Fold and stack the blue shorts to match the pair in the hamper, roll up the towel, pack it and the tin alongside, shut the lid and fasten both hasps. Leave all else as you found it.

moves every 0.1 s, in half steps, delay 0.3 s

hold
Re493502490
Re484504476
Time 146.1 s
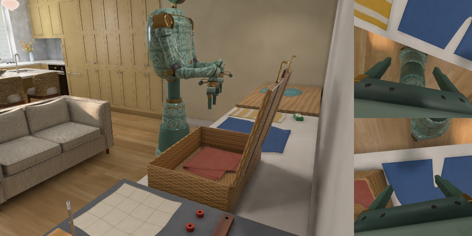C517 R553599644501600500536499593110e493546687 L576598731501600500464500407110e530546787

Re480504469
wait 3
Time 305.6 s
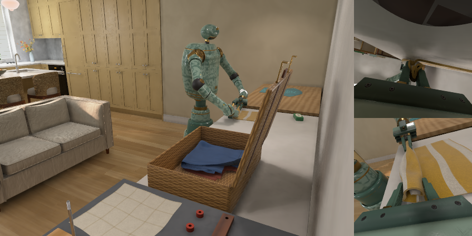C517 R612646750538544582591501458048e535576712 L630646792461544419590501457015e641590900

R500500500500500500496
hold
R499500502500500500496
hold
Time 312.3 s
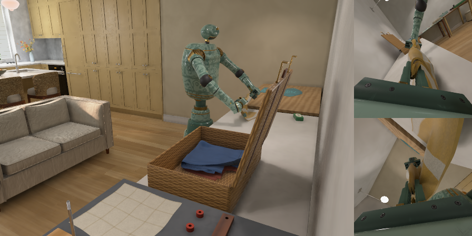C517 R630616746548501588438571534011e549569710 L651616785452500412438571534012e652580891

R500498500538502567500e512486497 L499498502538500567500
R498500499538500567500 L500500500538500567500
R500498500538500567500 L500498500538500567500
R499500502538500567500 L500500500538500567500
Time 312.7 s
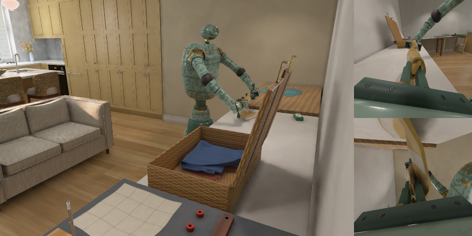C517 R630616746548501588415522547011e551567709 L651616785452500412414522546012e655578890

R499500502539500565500 L502498501536500566500
R499500502538502564500 L499498502536502566500
R500498500536502566500 L499498502536502566500
R498498499536500566500e515484496 L500498500538500564500
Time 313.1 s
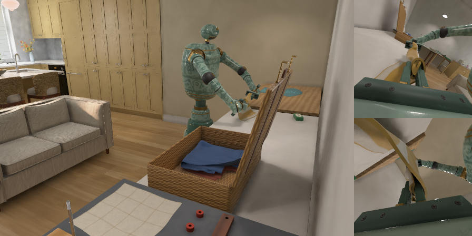C517 R630616746548501588417467545011e553564708 L651616785452500412417467545012e657574889

R498498499538500564500 L500500500538500564500
R500498500537500564500 L500500503536500563500
R499500502538500564500 L499498502535500565500
R499498502536500563506 L499498502534500562506e511482485
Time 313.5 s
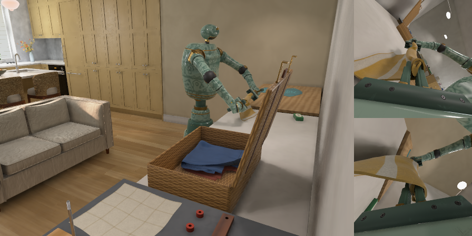C517 R630616746548501588445422531011e555562708 L651616785452500412444422530012e659571887

R497500500535500560500 L500500500534500562500
R498498499534502559500e503498500 L500498500534500562500
R498500499535502560500e493504500 L499498502533500561500
R499498502534500559500 L499498502532500558500
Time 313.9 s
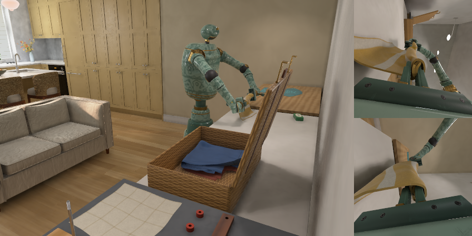C517 R630616746548500588487401507011e558560708 L651616785452500412486401507011e661568885

R499500502532500558500e497502500 L497500500532500558500
R500498500532500555500 L500500500532500558500
R498500499532500555500 L500498500532500555500
R500498500530500554500 L500498500530500551500
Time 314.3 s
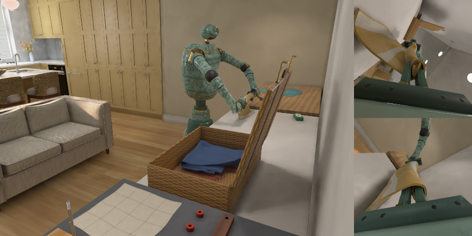C517 R630616746548500588530406484011e558560708 L651616785452500412530406484011e662565883

R499498502530502554500 L500498500529500553500
R499500502530502551500 L499500502527500552506
R500498500529500548500 L499500502526500549500
R500498500528500547500 L499500502528500547500
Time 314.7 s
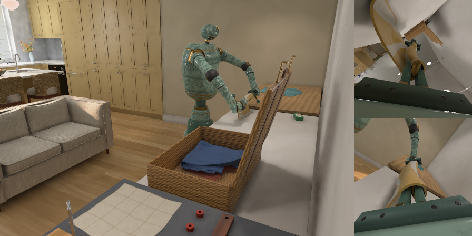C517 R630616746548501588564431466011e559559708 L651616785452500412563431465011e664562880

R500500500524500545500 L500498500526500546500
R497500500523500539500 L498498499522500541500e505482479
R497498500514500525500 L497500500514500525500
L500500500
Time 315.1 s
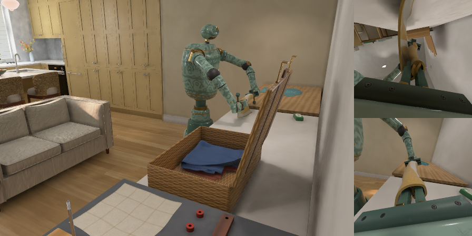C517 R630616746548501588582466455011e562558709 L651616785452500412582465455011e664560878

R500498500502500501500
L499498502
hold
hold
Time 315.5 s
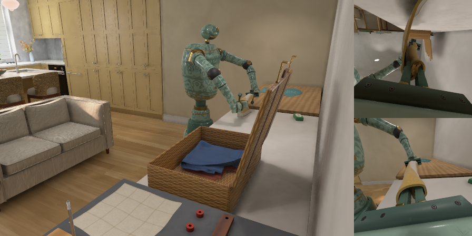C517 R630616746548501588586482453011e563557708 L651616785452500412586482453011e665558875

hold
hold
hold
hold
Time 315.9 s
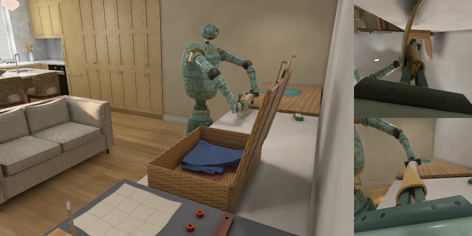C517 R630616746548500588586482453011e563557709 L651616785452500412586482453011e665558875

R491506506496500502500 L491506506503500500500
R480516510493500503500e495492494 L480516510505500496500
R472522514492500501500e492492494 L474522516506500495500
R471524516492500501500 L470524518507502493500
R469528519489500502500 L469528519509502491500
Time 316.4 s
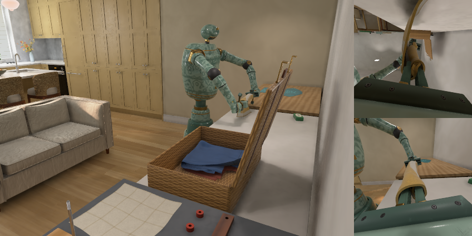C517 R629617746548501588586482453011e562557708 L650617785452501412586482453011e665558875

R467530518488500503500 L467530518509502491500
R467532518485498504500 L469532519510500490500
R468534517484498505500 L470536518513500489500
R470536518483498507500 L471536516514502491500
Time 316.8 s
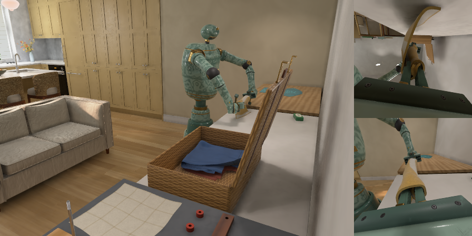C517 R623622750548508587586479454011e560556707 L644622789452508413585480451011e665558878

R471536516484498508500 L471536516514502491500
R473536513484500508500 L474534516515502489500
R475534511484500505500 L477534515515500489500
R477530511485498507500 L481530513514500491500
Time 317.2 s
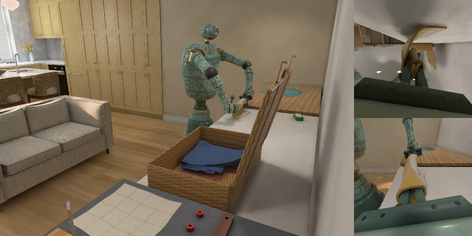C517 R617630753547519586587477457011e557555706 L638630792453518414583478449011e665559880

R481528509485498507500 L482528512511502491500
R487524508488498506500 L486524509510502493500
R488520506490500503500 L488520506509502494500
R492512504493500503500 L494510505
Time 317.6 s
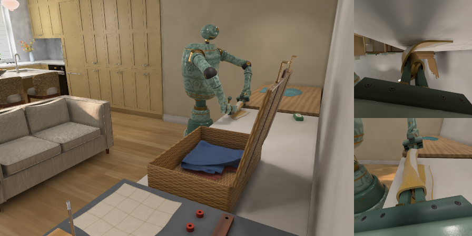C517 R612637756546531583589477460011e556555705 L633637795454531416582477447011e665560881

hold
hold
L500500500
L500500500500500500516
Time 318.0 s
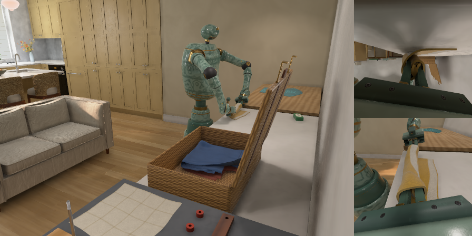C517 R609641757545538581589476462011e555555705 L631641796455537419580477445011e664561880

hold
hold
hold
hold
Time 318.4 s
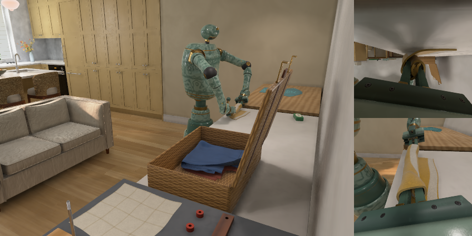C517 R609641757545538581589476462011e555555705 L631641796455537419580477445025e664561880

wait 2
L502496504
L506494509
L508492516
L509492519
L511490523
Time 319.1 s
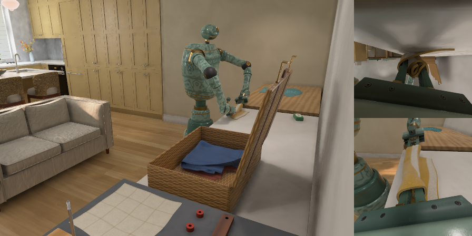C517 R609641757545538581589476462011e555555705 L631641797455537419580477445027e664560881

L511488523
L514488525
L514488525
L516486526
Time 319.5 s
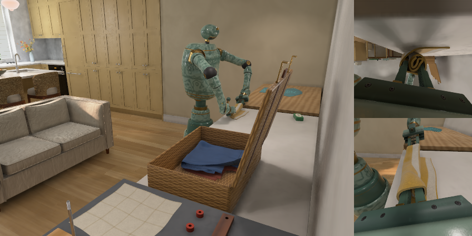C517 R609641757545538581589476462011e555555705 L633639800455537419580477445027e665558884

L514488528
L512488524
L509490519
L505494511
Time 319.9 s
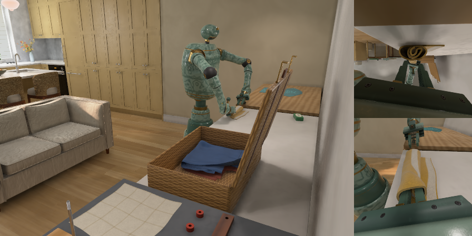C517 R609641757545538581589476462011e555555705 L636637806455537419580477445027e666554888

hold
hold
hold
L498494499497502493503
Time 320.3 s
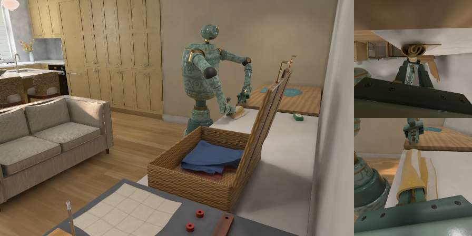C517 R609641757545538581589476462011e555555705 L638635810455537419580477445027e667552890

L497490498498506486505
L497486498496508482500
L495484496496508482503
L495484496496510482500
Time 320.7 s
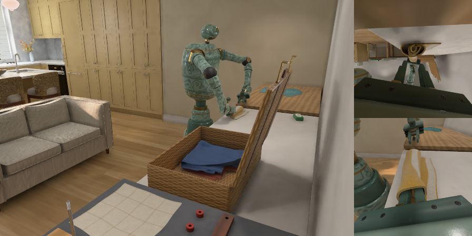C517 R609641757545538581589476462011e555555705 L638634809455538419579474444032e667552891

L495482496495510479503
L496484495496510478500
L496484495496510478504
L495482494495512476500
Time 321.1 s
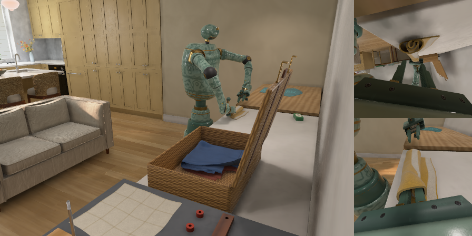C517 R609641757545538581589476462011e555555705 L637631809455542421570462440038e668549892

L495484494493512475504
L495484494494514474500
L495486494494514474504
L494490491494514474500
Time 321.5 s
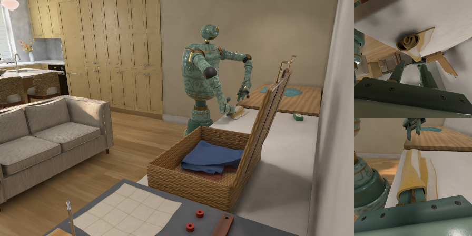C517 R609641757545538581589476462011e555555705 L636628807457547423558449436046e668545894

L494492491494514474504
L491494491493518473500
L491494491494520474503
L491496491494522474500
